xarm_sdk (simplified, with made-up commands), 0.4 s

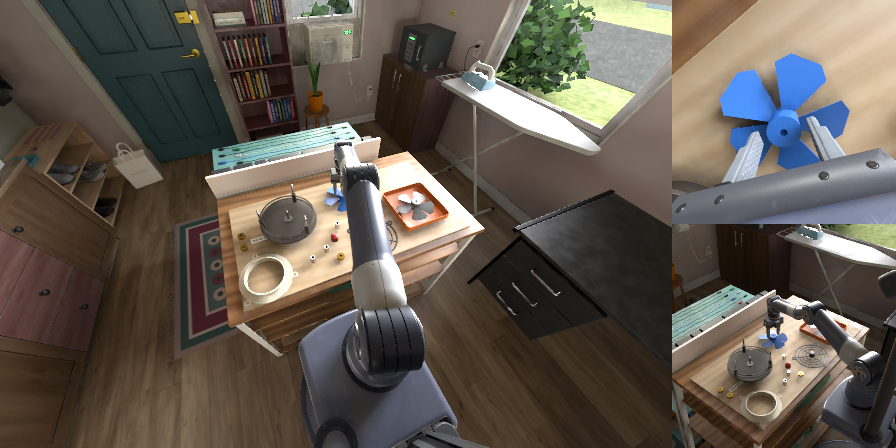R 711 -191 62, 0 0 -100, -28 -96 0, 58. Base. Head -22 52. Camera 12 125 797, 57 -23 -79, -37 -93 0
arm.set_servo_cartesian([710.7, -190.6, 61.6, -179.9, 0.2, -16.5])
arm.set_gripper_position(446)
base.move(0.0, 0.0, 0.0)
head.move(-21.9, 52.0)

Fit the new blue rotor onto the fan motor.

arm.set_servo_cartesian([710.7, -190.3, 52.6, -179.9, 0.2, -16.5])
head.move(-21.8, 51.8)
